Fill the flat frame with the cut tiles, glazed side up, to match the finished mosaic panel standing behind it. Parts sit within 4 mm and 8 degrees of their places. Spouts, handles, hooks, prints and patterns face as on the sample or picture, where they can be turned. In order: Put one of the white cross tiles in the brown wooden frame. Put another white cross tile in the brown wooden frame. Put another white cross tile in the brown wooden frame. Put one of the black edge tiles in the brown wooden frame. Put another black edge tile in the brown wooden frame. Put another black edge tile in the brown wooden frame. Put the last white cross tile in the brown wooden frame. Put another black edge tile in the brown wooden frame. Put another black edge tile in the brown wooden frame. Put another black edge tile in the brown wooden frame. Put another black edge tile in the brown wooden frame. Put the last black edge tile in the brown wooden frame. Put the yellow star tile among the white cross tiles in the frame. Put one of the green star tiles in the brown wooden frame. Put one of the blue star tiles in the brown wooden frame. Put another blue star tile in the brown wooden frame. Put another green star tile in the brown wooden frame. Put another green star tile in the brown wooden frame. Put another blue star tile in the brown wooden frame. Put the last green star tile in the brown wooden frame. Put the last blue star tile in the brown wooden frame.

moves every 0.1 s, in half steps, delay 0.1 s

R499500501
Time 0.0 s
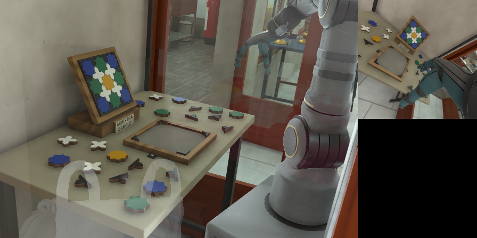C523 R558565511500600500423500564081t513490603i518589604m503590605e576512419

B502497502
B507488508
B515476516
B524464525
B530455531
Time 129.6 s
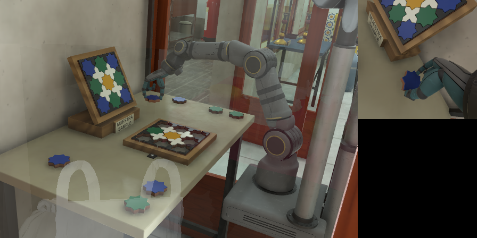C523 R486620591499600500400499507030t513508604i513565605m505536556e573567543

R561500363
R545502357m500501499
R525504357
R511510364
R500516394
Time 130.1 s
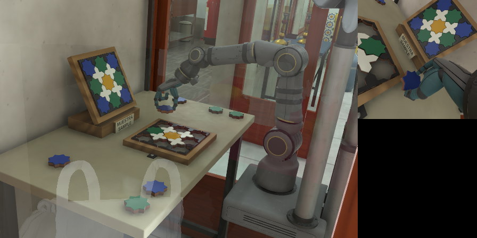C523 R497620564499600500400499507031t513508604i513565605m505537554e591561527

R496522428
R496522461500502500500
R496516480
hold
hold
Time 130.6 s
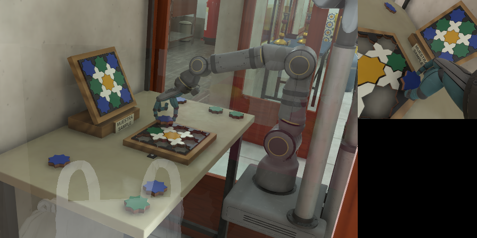C523 R497624549500600500400500507031t513508604i513565605m505537553e595561523

hold
R500500500
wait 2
R497504503500498500500
R496508504
R496512504
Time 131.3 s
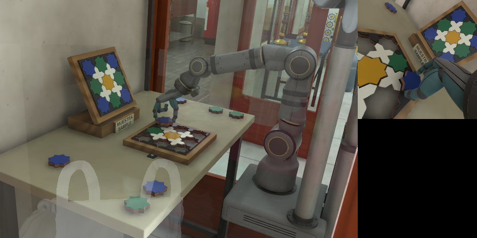C523 R497624549500600500400500507031t513508604i513565605m505537553e595561523

R497514503
hold
R499508501
hold
hold
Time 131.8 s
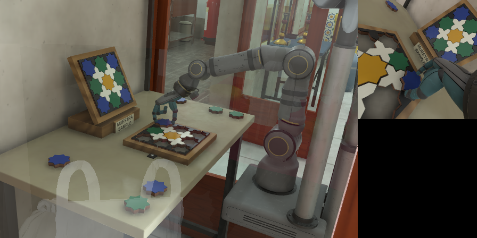C523 R497627549500600500400500507031t513508604i513565605m505537553e594561523

R501500501
hold
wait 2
Rt500504500i501496500
R499500501t500499500i500499500
Ri500501500
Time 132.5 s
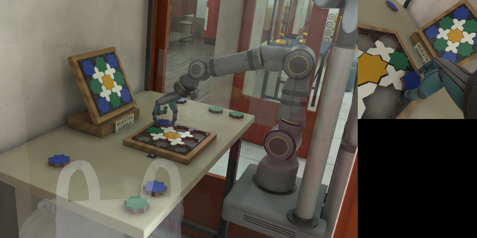C523 R497627549500600500400500507031t513508604i513565605m505537553e594561523

Rt500498500i500502500
Rt500498500i500503500
Rt500497500i500503500
R499498501t500493500i500512500m500499503
R499492501t500495500i500513499m500500505
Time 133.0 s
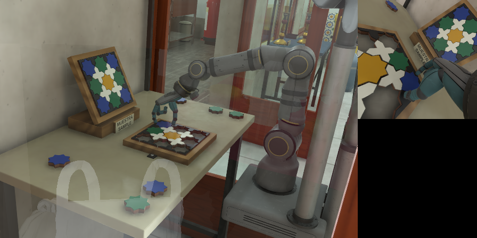C523 R497627549500600500400500507035t513505604i513568605m505537553e594561523

R500480503t500498500i500509500m500500505
R503468511i500502500m500500505
R510468545499508499500m500500504
R515474584499514499500i500498500m500500503
R520484619499522499500m500500502
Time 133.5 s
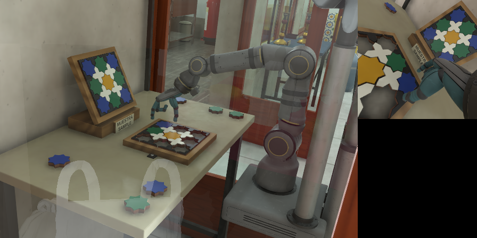C523 R497623551500600500400500507044t513501604i513579605m505537560e595561523

R525492638500524500500
R527498645500524500500
R527500648501526499500
R527500648501526499500
R527500648503526500500
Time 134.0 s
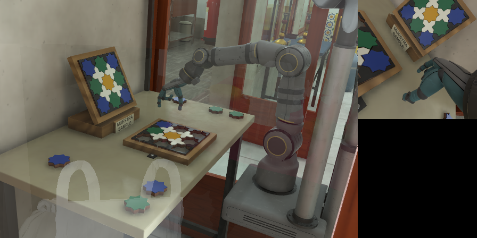C523 R502621576500600499402500522043t513501604i513577605m505537562e590561528

R527500648501526501500
R529500646501526501500
R529502646500526500500
R527504645500526500500
R526514641500524500500
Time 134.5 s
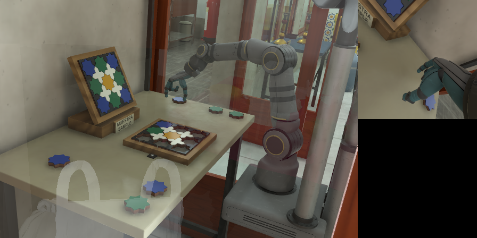C523 R507621604500600499408500539043t513501604i513577605m505537562e582563538

R524524631501522501500
R518534598503516500500
R512538563503512500500
R505532530
R502522513
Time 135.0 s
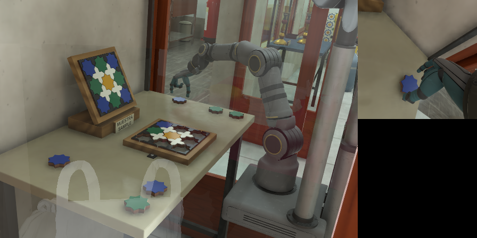C523 R511626627500600499414501551043t513501604i513577605m505537562e575569550

hold
hold
hold
hold
R500510500t500503500i500497500
R500518500t500505500i500495500
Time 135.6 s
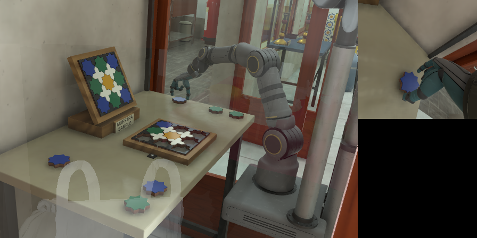C523 R511629629500600500415500552043t513501604i513577605m505537562e574569551

R500522500t500505500i500495500
R500518500t500505500i500495500
R499512501t500504500i500495500
Rt500504500i500495500
Rt500504500i500495500
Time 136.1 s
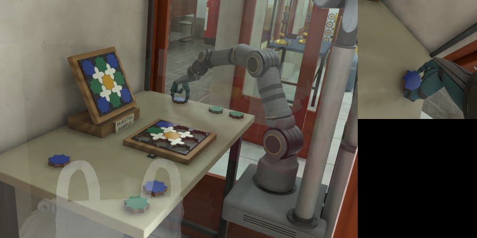C523 R511632629500600500415500552034t513507604i513571605m505537562e574570552

R500500500t500504500i500495500
Rt500503500i500497500
R500496500t501507500i501493500m500500498
R500480500t501508500i501492500m500500497
R498460496499498501500t501509499i501491499
R488440472499488501500t500509499m500500497
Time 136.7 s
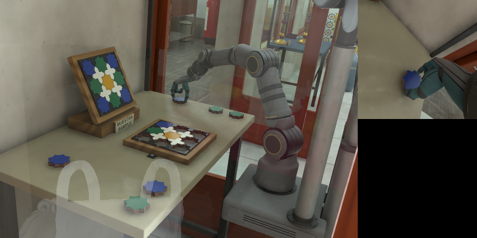C523 R511631629500600500415500552030t513510605i513567606m505537560e574570552

R476430440500476500500m500500497
R469444406500464500500
R473460382500454500500
R485482369500450500500m500500497
R494492362500448500500
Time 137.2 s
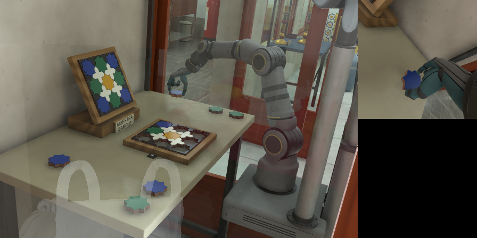C523 R507621615500600500406500535029t513510604i513567605m505537557e577567546

R504498360500448500500
R513500359499448499500m500501498
R520500360499448499500
R526500363499448499500
R531500363499448499500
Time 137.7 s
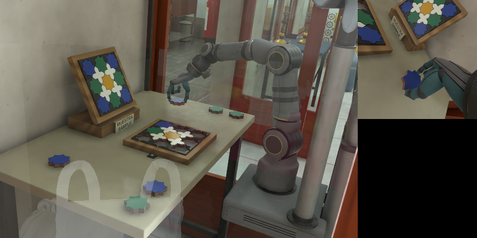C523 R509620587500600500400500501030t513510604i513567605m505538553e586562534

R534500366497448500500
R538500367497448500500
R541500367497446500500
R544500367499446499500
R546500368499448499500
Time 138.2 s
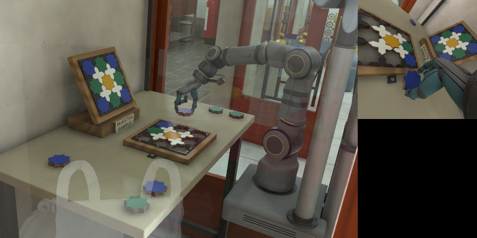C523 R516620561500600500406500466030t513510604i513567605m505538553e596561523

R546504371499448499500e552512450
R546508379499452499500e548512457
R537516406499462499500e535510467
R526522437499474499500
R513522466499484499500
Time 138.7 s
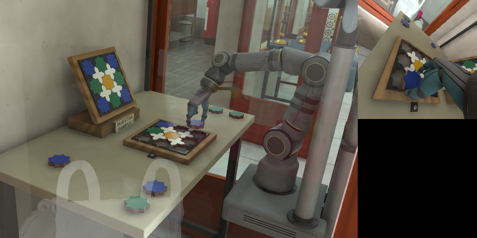C523 R524622538500600500421500438030t513510604i513567605m505538553e607563514

R506516481
hold
hold
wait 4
R497500503
hold
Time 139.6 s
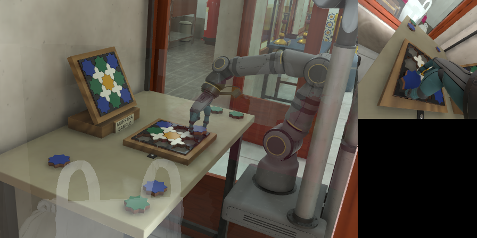C523 R526624534500600500424500435030t513510604i513567605m505538553e608563513

hold
hold
R500500503
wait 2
R501504501
R503508503501500501500t501509499
R503512503
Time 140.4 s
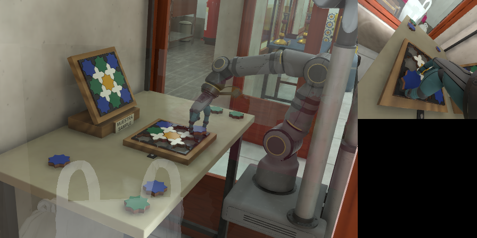C523 R526625534500600500424500435030t513510604i513567605m505538553e608563513

R501512501
R500510503
hold
R499504501
hold
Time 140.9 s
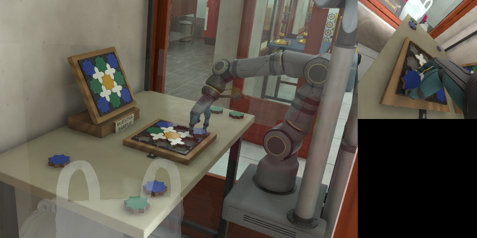C523 R526627535500600500424500435030t513510604i513567605m505538553e608563513

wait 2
Rt501507500i500494500
Rt500502500i500498500
Rt500499500i500501500
Rt500499500i500501500
Rt500498500i500502500
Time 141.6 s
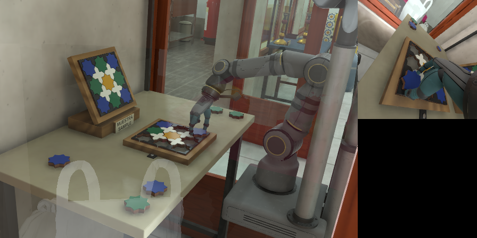C523 R526627534500600500424500435032t513508604i513568605m505538553e608563513

R500500503t500498500i500503500
R500498503t500495500i500507500m500500501
R500492503t500493500i501511500m500499505
R500480503i501511499m500500505
R499470510500502500500t500497500i500504500m500500505
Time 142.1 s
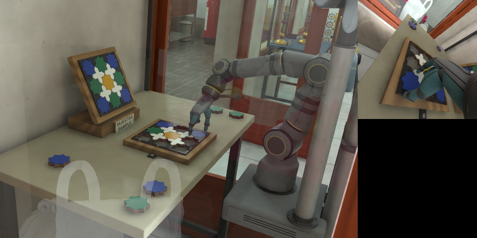C523 R526626535500600500424500435041t513503604i513576605m505537556e608563513

R506468541500514500500m500500505
R512474579500526500500
R519484612499538499500
R524492631499544499500i500499500
R528496638500546500500m500500501
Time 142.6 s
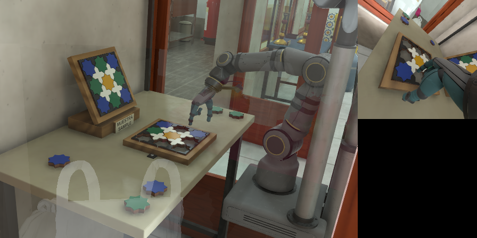C523 R528621546500600500416500445044t513501604i513578605m505537562e607563513

R531500640500546500500
R537500640500546500500
R540500640500546500500
R544500638501548499500
R547500635501548499500
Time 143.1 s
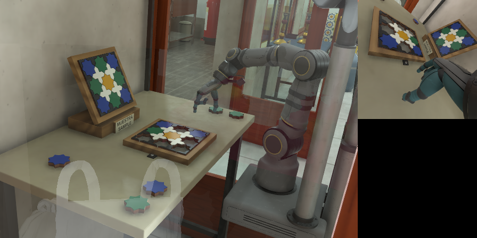C523 R534621573500600499404499474044t513501604i513578605m505537562e602561518

R551502634501548499500
R553504631500546500500
R555514627501544501500
R553524614500540500500
R540534583501530499500
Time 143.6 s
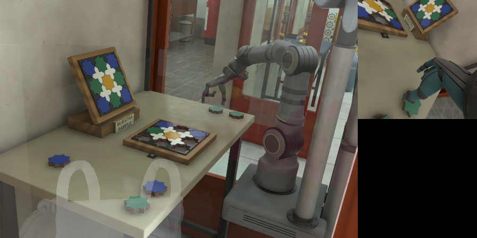C523 R544622599499600499400499505044t513501604i513578605m505537562e596560527

R526538551501520499500
R511532524
R505522510
R500512506
R500504503
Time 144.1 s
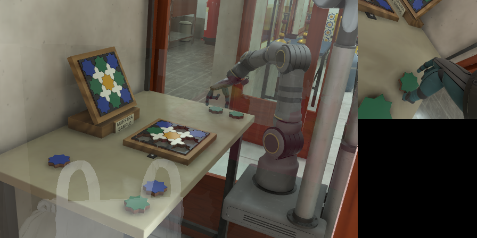C523 R548628608500600500401500516044t513501604i513578605m505537562e593561533

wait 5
R499500499
hold
hold
hold
hold
